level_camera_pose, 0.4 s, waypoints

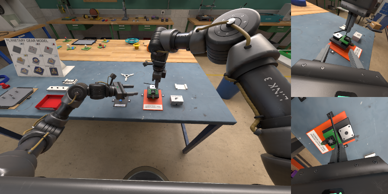R 73 419 486, 0 100 0, 26 0 97, 3. L -74 421 447, 84 34 41, 44 0 -90, 60. Base. Head 1 48. Camera 522, 0 74 68, 100 0 0
R518605371500600500526500597003 L482605362584534541544500410060 B500500500 E500500

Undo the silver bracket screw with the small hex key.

R519605372500600500595500532000
